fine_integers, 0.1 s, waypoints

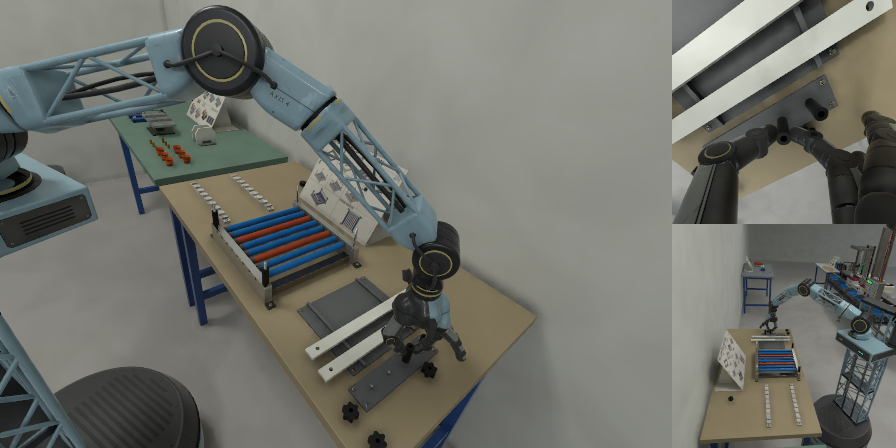R 414 -789 912, 3 -5 -100, 58 -81 6, 12, tips 0 -19 175, 30 107 170, 0 16 177, -30 107 169. Base. Camera -107 -816 1519, 76 37 -53, 49 -87 10
41417,-78867,91195,29388,9348,263,1167,0,-1936,17475,3034,10652,17026,0,1561,17675,-3034,10727,16932,0,0,0

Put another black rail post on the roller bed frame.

44099,-76060,96847,29351,9412,261,0,0,-425,16860,3034,9846,17483,0,-734,16630,-3034,9481,17562,-39,-1,-5
